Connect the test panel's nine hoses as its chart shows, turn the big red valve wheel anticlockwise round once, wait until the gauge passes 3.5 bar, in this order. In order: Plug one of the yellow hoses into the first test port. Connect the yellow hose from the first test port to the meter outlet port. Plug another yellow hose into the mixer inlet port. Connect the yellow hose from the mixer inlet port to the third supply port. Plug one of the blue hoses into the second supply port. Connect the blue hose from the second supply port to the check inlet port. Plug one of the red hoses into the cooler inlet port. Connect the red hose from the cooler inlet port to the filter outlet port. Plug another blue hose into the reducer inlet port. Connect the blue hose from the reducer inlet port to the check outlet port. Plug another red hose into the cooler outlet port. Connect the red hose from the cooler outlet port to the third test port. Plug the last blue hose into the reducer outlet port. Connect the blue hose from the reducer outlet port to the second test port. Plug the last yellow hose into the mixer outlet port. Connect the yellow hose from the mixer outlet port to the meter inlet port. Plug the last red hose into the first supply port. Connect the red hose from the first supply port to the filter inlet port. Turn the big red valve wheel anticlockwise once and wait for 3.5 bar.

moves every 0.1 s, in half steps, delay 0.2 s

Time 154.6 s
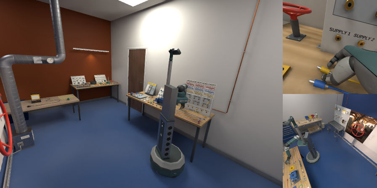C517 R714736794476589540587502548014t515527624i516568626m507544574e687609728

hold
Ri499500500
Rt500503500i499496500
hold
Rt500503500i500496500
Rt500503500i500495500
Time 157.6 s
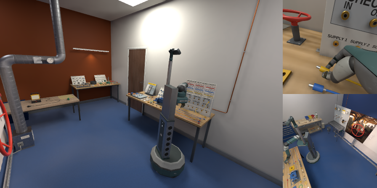C517 R714729794477589540588501548004t516532624i516558626m507545563e687602728

hold
R497486500501502501500
R493470502504502501500
R489456503507502501500
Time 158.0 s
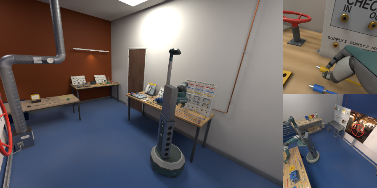C517 R714728794476589540588501548004t516532624i516558626m507545563e687601728

R486446503509502503500
R483432506509504503500
R480424506510504504500t501511497
R479420507511504503500t502513496i502488496
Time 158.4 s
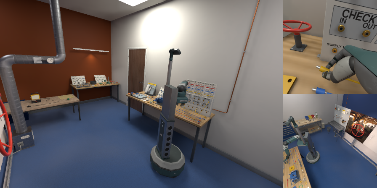C517 R712719795476586545588500547004t516532624i516558626m507545563e686592728

R479420507513504504500t502514495i502486495
R478420509510502504500t502516495i502484494
R475420509510502504500t502518494i503482493
R475420509510500504500t502519493i503480492
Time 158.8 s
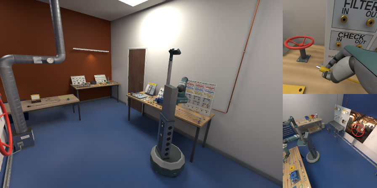C517 R707699797475581554590498544003t516533624i516558626m507545563e681574726

R476422507509500503500
R475422509509500503500t502516494i503483493
R472420509509498503500t501510497i502489496
R472420509509498503500t501508498i501491497
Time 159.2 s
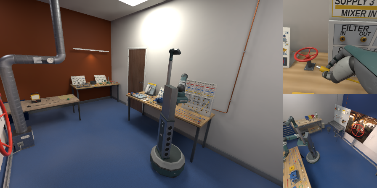C517 R702681798474576559590497543003t515534624i516558626m507545563e677561722

R472422509509498503500
R472422509509498503500
R472422509509498503500
R473422508506498503500
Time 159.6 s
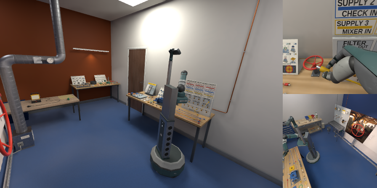C517 R697666800472572563590496543004t515532624i516558626m507545563e672552717

R473422508506498503500
R472420506507498504500
R472420506509498503500
R472424503507498501500
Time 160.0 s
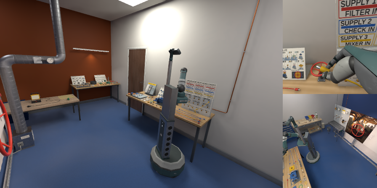C517 R692648802470569566590496544004t515532624i516558626m507545563e667541709

R473428505506498503500
R477438503506498503500t502511497i502490497
R482448502504498501500t502513496i502488496
R489454500t502511497i502490497
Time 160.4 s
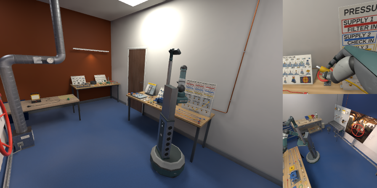C517 R686632803468564570589495545004t515532624i516558626m507545563e661532700

R496458499t501509497i501491497
R500462497
R501468496
R503474497
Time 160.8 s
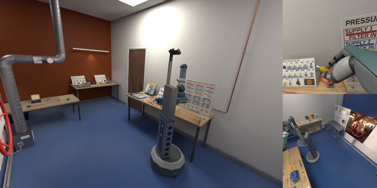C517 R683620803467563571589495546004t515533624i516558626m507545563e658527692

R501478499
R501482499
R500490497
R500494497
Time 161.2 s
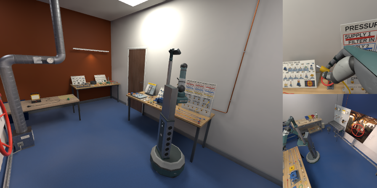C517 R684614802467563571589495546004t515533624i516558626m507545563e657525689

hold
hold
hold
R500500500
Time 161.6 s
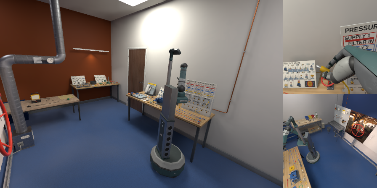C517 R684613802467563571589495546004t515533624i516558626m507545563e657524688

hold
hold
hold
hold
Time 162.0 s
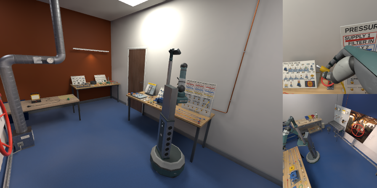C517 R684614802467563571589495546004t515533624i516558626m507545563e657524689

hold
hold
hold
hold
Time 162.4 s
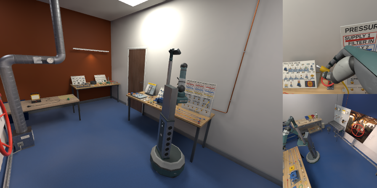C517 R684614802467563571589495546004t515533624i516558626m507545563e657524689

hold
hold
hold
hold
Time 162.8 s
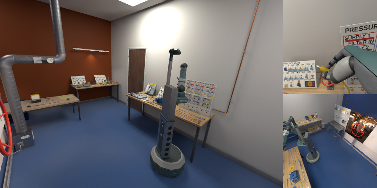C517 R684614802467563571589495546004t515533624i516558626m507545563e657524689

hold
hold
hold
hold
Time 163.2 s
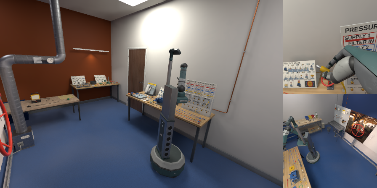C517 R684614802467563571589495546004t515533624i516558626m507545563e657524689

hold
hold
hold
hold
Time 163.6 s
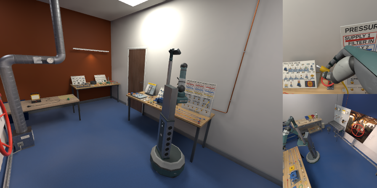C517 R684614802467563571589495546004t515533624i516558626m507545563e657524689

hold
hold
hold
hold
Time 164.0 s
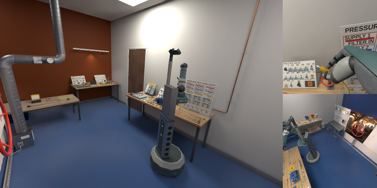C517 R684614802467563571589495546004t515533624i516558626m507545563e657524689

hold
hold
hold
hold
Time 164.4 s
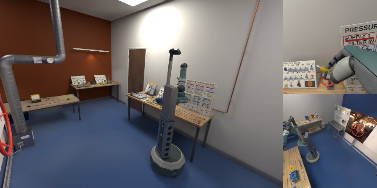C517 R684614802467563571589495546004t515533624i516558626m507545563e657524689

hold
hold
hold
hold
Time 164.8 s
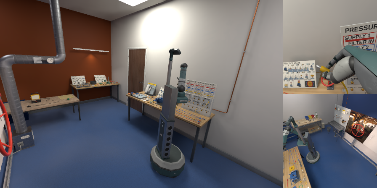C517 R684614802467563571589495546004t515533624i516558626m507545563e657524689

hold
hold
hold
hold
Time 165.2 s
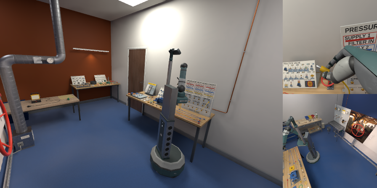C517 R684614802467563571589495546004t515533624i516558626m507545563e657524689

hold
hold
hold
hold
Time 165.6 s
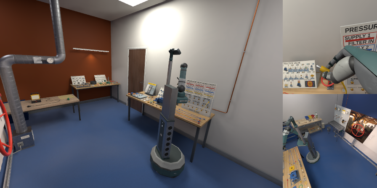C517 R684614802467563571589495546004t515533624i516558626m507545563e657524689

hold
hold
hold
hold
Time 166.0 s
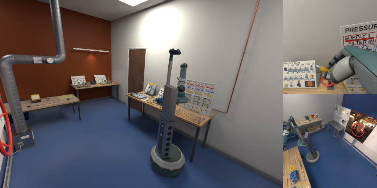C517 R684614802467563571589495546004t515533624i516558626m507545563e657524689

R500506500
R500512500
R500516500
R501516499
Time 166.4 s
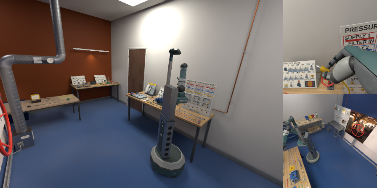C517 R684614802467563571589495546004t515533624i516558626m507545563e657525689

R501516499
R500514500
R500512500
R501512499
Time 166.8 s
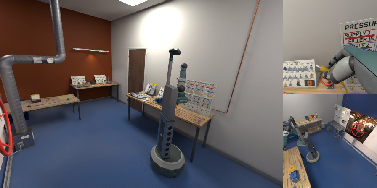C517 R684618802467563571589495546004t515533624i516558626m507545563e658526691

R501512499
R500512500
R500512500
R503510497500502500500
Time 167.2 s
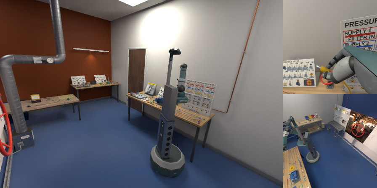C517 R684621802467563571589495546004t515533624i516558626m507545563e658527693

R515506484499504501500
R529504473497508506500t500510497
R545504460496514507500
R556506451494516509500
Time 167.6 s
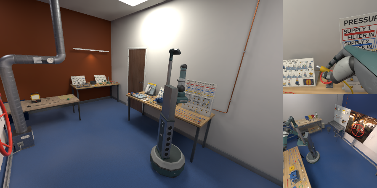C517 R685623801468563571589495545004t515533624i516558626m507545563e659527694

R564514445492520511500
R570518442492524514500t501511497i502490497
R571526444490524516500t501513496i502488496
R571530444490526516500t501515495i502486495
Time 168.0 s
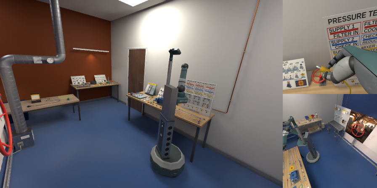C517 R696624791472564572594504533004t515533624i516558626m507545563e661526689

R573534445492526517500t502516494i503484494
R573536445492528517500t502518494i503482493
R571538446492526517500t503519493i503480492
R568542446492526517500
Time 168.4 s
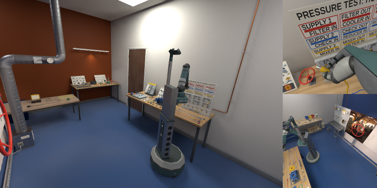C517 R711631779478565573597517514003t514534624i516558626m507545563e666526687

R567546445492526517500
R566550447492526517500
R563552447492524517500
R563554447492524517500
